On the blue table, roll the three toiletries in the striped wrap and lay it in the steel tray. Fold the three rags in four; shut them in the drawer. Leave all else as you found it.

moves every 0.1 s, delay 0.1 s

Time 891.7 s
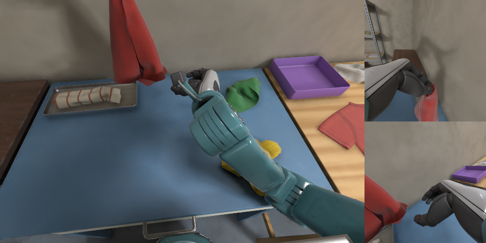C554 R501575337439550561571500571044t515518624i521576626m504577625e562602272 L467523348492566575599499511000t514464626i521450626m504449626e459471259 E494554

L501500501
L500500501500501501500
L500500501
L500499500
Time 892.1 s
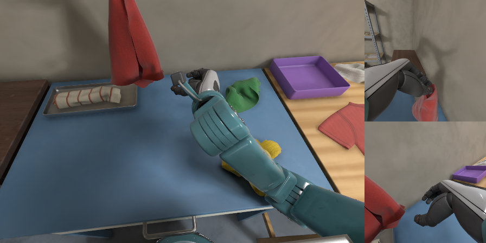C554 R501575337439550561570500571044t515518624i521576626m504577625e563602272 L468523348492566575599500511000t514464626i521450626m504449626e459471259 E494554

hold
hold
hold
hold
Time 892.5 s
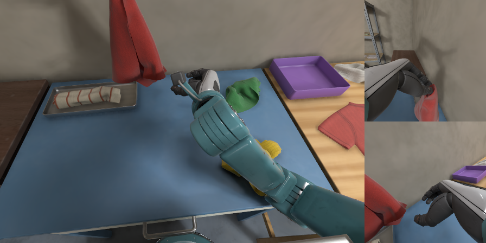C554 R501575337439550561570500571044t515518624i521576626m504577625e563602272 L468523348492566575599500510000t514464626i521450626m504449626e459471259 E494554

hold
hold
hold
hold
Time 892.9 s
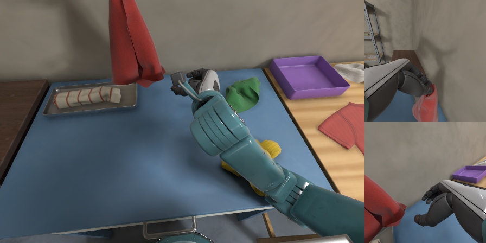C554 R501575337439550561570500571044t515518624i521576626m504577625e563602272 L468523348492566575599500510000t514464626i521450626m504449626e459471259 E494554

hold
hold
hold
hold
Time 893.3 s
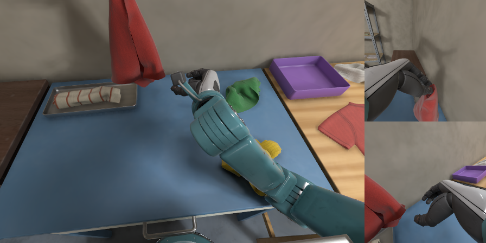C554 R501575337439550561570500571044t515518624i521576626m504577625e563602272 L468523348492566575599500510000t514464626i521450626m504449626e459471259 E494554

hold
hold
hold
hold
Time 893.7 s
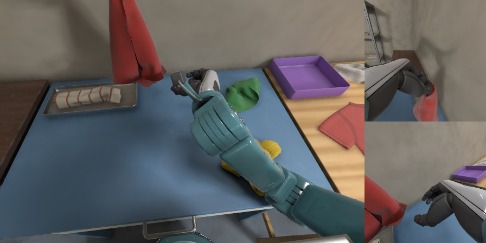C554 R501575337439550561570500571044t515518624i521576626m504577625e563602272 L468523348492566575599500510000t514464626i521450626m504449626e459471259 E494554

hold
hold
hold
hold
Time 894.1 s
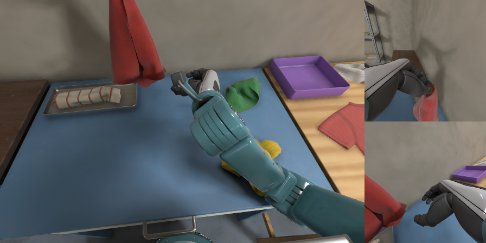C554 R501575337439550561570500571044t515518624i521576626m504577625e563602272 L468523348492566575599500510000t514464626i521450626m504449626e459471259 E494554

hold
hold
hold
hold
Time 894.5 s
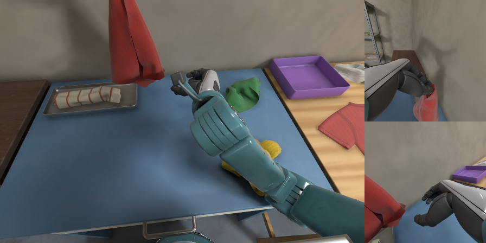C554 R501575337439550561570500571044t515518624i521576626m504577625e563602272 L468523348492566575599500510000t514464626i521450626m504449626e459471259 E494554

hold
hold
hold
hold
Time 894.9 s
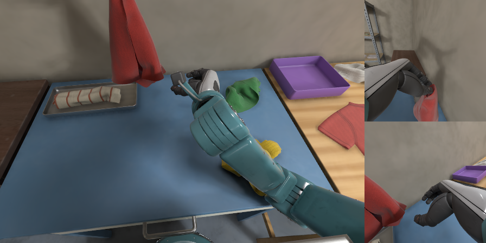C554 R501575337439550561570500571044t515518624i521576626m504577625e563602272 L468523348492566575599500510000t514464626i521450626m504449626e459471259 E494554

hold
hold
hold
hold
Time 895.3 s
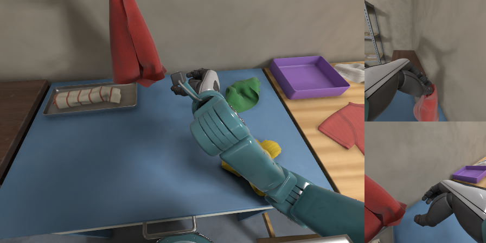C554 R501575337439550561570500571044t515518624i521576626m504577625e563602272 L468523348492566575599500510000t514464626i521450626m504449626e459471259 E494554

hold
hold
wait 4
R498498500502501497500 L500497500
R497495499503502493500 L500494500e495500502
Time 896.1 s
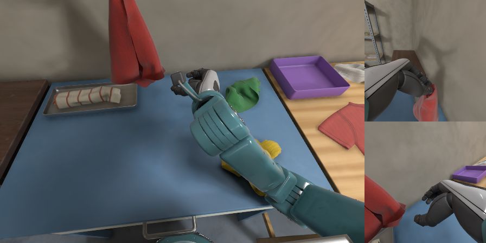C554 R501575337439550561571500571044t515518624i521576626m504577625e563602272 L468523348492566575599500510000t514464626i521450626m504449626e459471259 E494554

R496492497505504490500 L500491500e492500503
R495490497506505487500 L500490500e492500503
R494489497506505485500 L500488500e493499502
R494490497506505485500 L500487500e493499502
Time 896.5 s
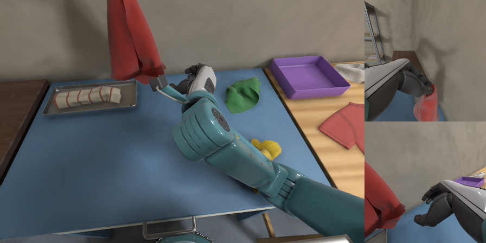C554 R500572336451554568573483566044t515518624i521576626m504577625e559600276 L468519348492566575599500510000t514464626i521450626m504449626e456471259 E494554

R493490496507505485500 L500487500e493499502
R494490496507505485500e484494507 L500487501e493500502
R494490497506505485500e482498500 L500488500e494500502
R494491497506505485500e482499498 L500488500e494500502
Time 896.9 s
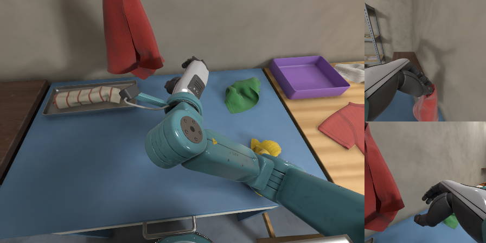C554 R498568334469556577571460558044t515518624i521576626m504577625e553596281 L468513348492566575599500510000t514464626i521450626m504449626e453471260 E494554

R493490497507505486500e486495503 L500487500e494500502
R493491497507505486500e492489512 L500488500e494501503
R493492498508504486500e496487514 L500489500e495500503
R492493498510503488500 L500490500e495501503
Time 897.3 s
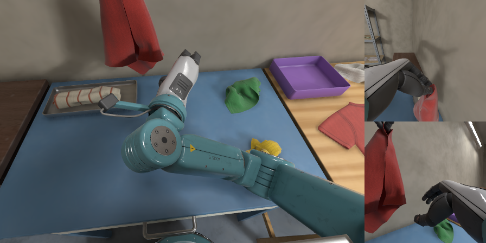C554 R496563334487553584565440547044t515518624i521576626m504577625e547594282 L468508348492566575599500511000t514464626i521450626m504449626e451471261 E494554

R491493499512502489500e498498502 L500491500e496501503
R490494499513500489500e499503497 L500492500e496501503
R490495499513500489500e501502498 L500492501e496501503
R491494500513500490500e502502498 L500492500e496502504
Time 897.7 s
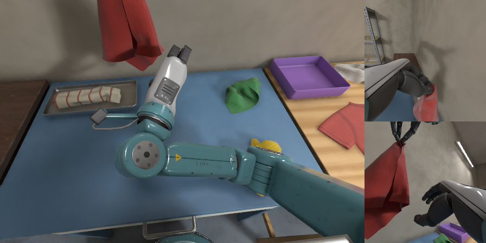C554 R492560333497539592554423534044t515518624i521576626m504577625e546592284 L468504348492566575599500511000t514464626i521450626m504449626e449471263 E494554

R491493500513500490500e502503497 L500492500e496501503
R490495500513500490500e503501500 L500492500e497502503
R490495500514500490500 L500492500e497502503
R491494500514500489500 L500492500e497502504
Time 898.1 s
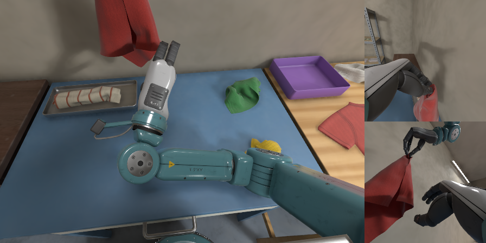C554 R488557334502520598541411517044t515518624i521576626m504577625e546593284 L468501348492566575599500511000t514464626i521450626m504449626e447472264 E494554

R491494500513500489500 L500492500e497502504
R491494501513500490500 L500492500e498502503
R491495501513499490500 L500492501e498502503
R491495501513499490500 L500492501e498502503
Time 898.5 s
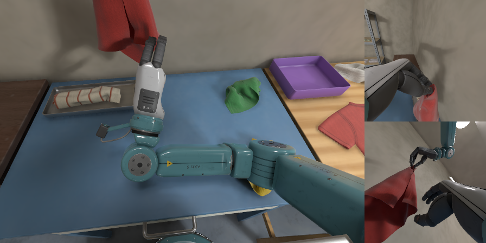C554 R484553334504500600526404499044t515518624i521576626m504577625e548590287 L468497348492566575599500510000t514464626i521450626m504449626e446473265 E494554

R491494500513500490500 L500492500e498502503
R491494500514500489500 L500492499e498502503
R491494501514500489500 L500492500e499502503
R492495502513500490500 L500493500e499502503
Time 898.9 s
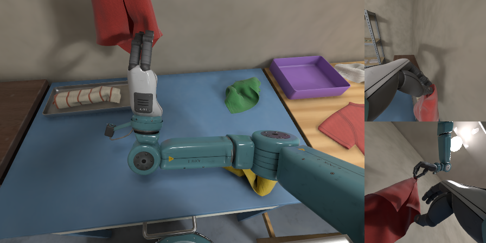C554 R480550334502479598511403479044t515518624i521576626m504577625e550586291 L468494348492566575599500510000t514464626i521450626m504449626e445474267 E494554

R494496501510500492500 L500494500e499502503
R495497500507500494500 L500495500e499502503
R497498500504500497500 Le499501502
hold
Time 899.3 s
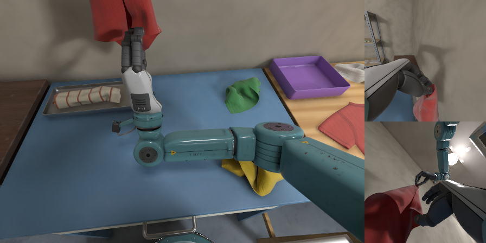C554 R478548334499466594500406466044t515518624i521576626m504577625e551583294 L468492348492566575599500511000t514464626i521450626m504449626e445475268 E494554

hold
hold
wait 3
R500499502
R499498505500501500500
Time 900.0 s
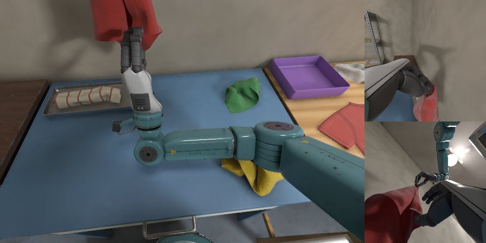C554 R478548334499466594500406466044t515518624i521576626m504577625e551583294 L468492348492566575599500510000t514464626i521450626m504449626e445475268 E494554

R499497508
R498497510500502500500
R498497511500502500500
R498497511500502500500
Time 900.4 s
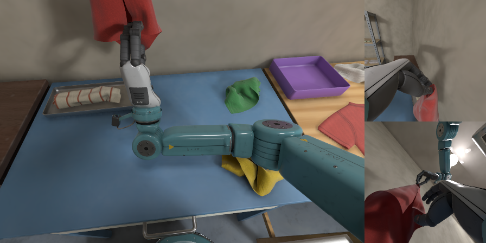C554 R477547338501466594500406466044t515518624i521576626m504577625e550582295 L468492348492566575599500510000t514464626i521450626m504449626e445475268 E494554

R498497510500502500500
R498496510500502500500
R498494508
R499492505
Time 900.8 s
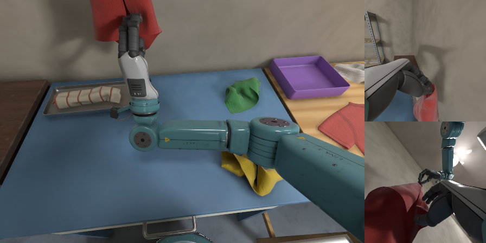C554 R476545342504465594499406465044t515518624i521576626m504577625e548580296 L468492348492566575599500510000t514464626i521450626m504449626e445475268 E494554

R500492503
R500494502
R500497501
hold
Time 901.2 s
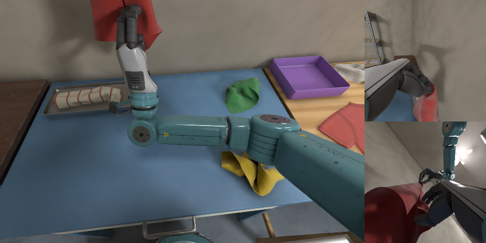C554 R476542343504465594499406466044t515518624i521576626m504577625e547579297 L468492348492566575599500510000t514464626i521450626m504449626e445475268 E494554

hold
Rt500503500i500497500m500497500
R500500499t500505500i500495500m500495500
Rt500505500i500495500m500495500
Rt500505500i500495500m500495500
Rt500504500i500494500m500495500
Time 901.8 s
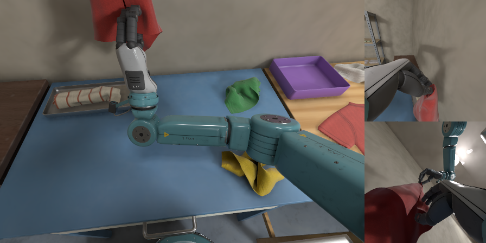C554 R476542343504465594499406466035t515522624i521572626m504572625e547579297 L468492348492566575599500510000t514464626i521450626m504449626e445475268 E494554

Rt500504500i500494500m500495500
Rt500504500i500494500m500495500
Rt500504500i500494500m500495500
Rt500505500i500494500m500495500
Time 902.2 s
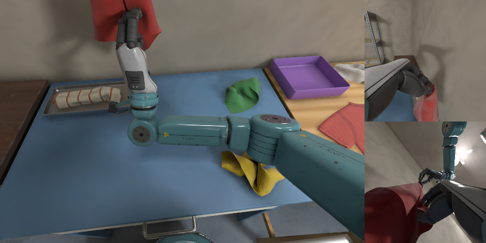C554 R476542343504466594499406466024t515526624i521565626m504566625e547579297 L468492348492566575599500510000t514464626i521450626m504449626e445475268 E494554

Rt500505500i500494500m500495500
Rt500505500i500494500m500495500
Rt500505500i500494500m500495500
Rt500505500i500494500m500495500
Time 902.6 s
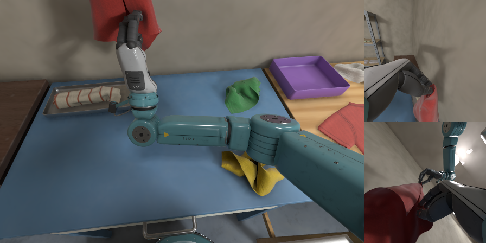C554 R476542343504466594499406466011t515532625i521558626m504560625e547579297 L468492348492566575599500510000t514464626i521450626m504449626e445475268 E494554

Rt500505500i500493499m500495500
Rt500505500i500493499m500495500
Rt500505500i500495499m500495500
Rt500506500m500494500
